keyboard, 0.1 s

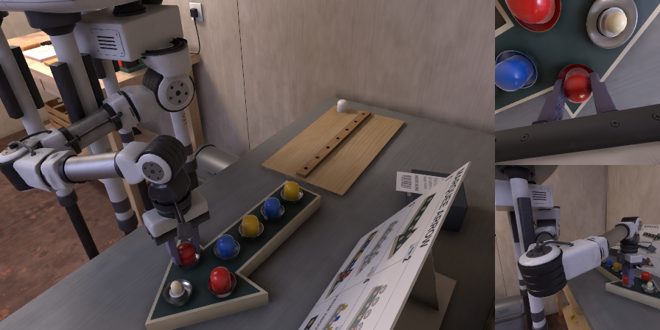R -164 534 488, 0 100 -1, -81 0 -59, 35. Base. Camera 597, -4 56 83, 100 7 0

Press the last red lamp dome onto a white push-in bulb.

> z12
